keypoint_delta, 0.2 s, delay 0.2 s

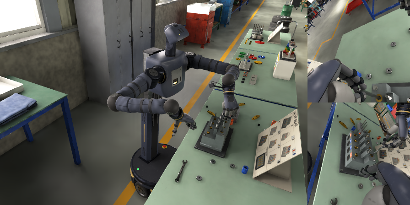R 169 734 916, 0 100 0, 79 -1 61, 96, tips 15 -12 123, 21 106 124, 4 106 125, -13 107 122, -28 104 102. L 436 736 1041, 0 100 0, -5 0 100, 0, tips 15 -39 124, 24 -54 125, 6 -52 125, -10 -41 63, -21 -39 57. Base. Camera 1823, 1 53 85, 100 -3 0

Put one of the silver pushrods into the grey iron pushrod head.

R500500500t500500500 L500508500t500498499i499503499m500501500r500500501l501500500 B500500500
